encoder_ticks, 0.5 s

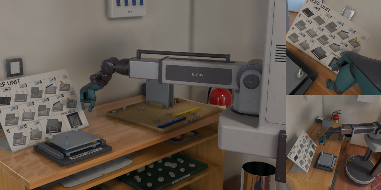R joints -4 90 112 -3 -53 21, 757 68 130, 3 16 -99, 98 -22 -1, 12, tips 15 26 122, 15 69 123, 6 37 86, -8 31 78, -18 32 70. Torso joints 684. Base. Camera -214 1448 627, 43 -86 -25, -90 -45 -1
1999,3074,112,2009,1448,2289,12,15,26,122,15,69,123,6,37,86,-8,31,78,-18,32,70,684,0,0,2048

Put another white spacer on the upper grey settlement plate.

2062,3063,124,1801,1394,2632,12,15,25,122,15,69,123,6,37,86,-8,31,78,-18,32,70,684,0,0,2048
